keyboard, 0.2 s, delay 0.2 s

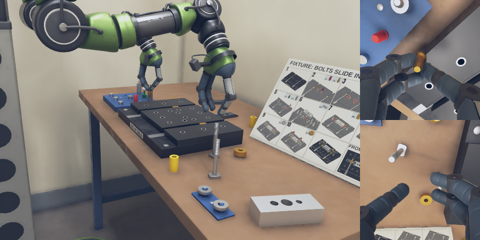R 102 240 794, 0 100 0, -61 0 79, 26, tips 0 -22 146, 12 21 146, -12 21 146. L -106 306 1254, -4 100 5, 92 5 -39, 0, tips 0 8 145, 12 -12 147, -12 -2 144. Base. Camera 413, 2 33 94, 100 -5 0

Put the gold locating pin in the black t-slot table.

L> d27 r3 s35 j1
